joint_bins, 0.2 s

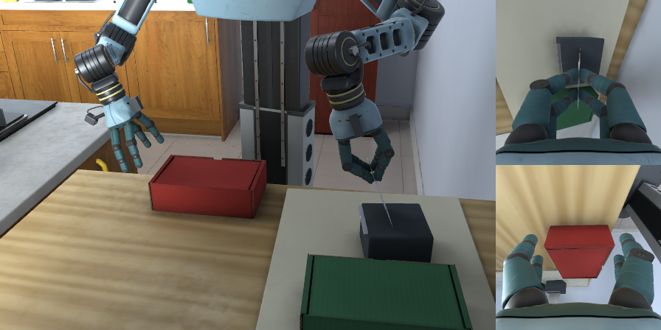R joints 26 24 -36 93 55 -92 -157, 445 -93 110, -9 37 -93, -97 -24 0, 112, tips 18 -66 131, 19 66 131, -19 66 131, -19 -66 131. L joints 47 52 -47 81 49 -105 -52, 489 441 185, -13 31 -94, -36 87 34, 0, tips 19 7 130, 19 -6 130, -19 -6 130, -19 6 130. Torso joints 866. Base. Camera 1336 633 616, -80 -41 -44, -44 90 -3

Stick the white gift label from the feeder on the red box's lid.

128 128 128 128 128 128 128 254 128 128 128 128 128 128 128 128 128 128 128 128 136 118 131 119 132 108 146 0 128 128 128 128 128 128 128 128 128 128 128 128 128 128 128 128
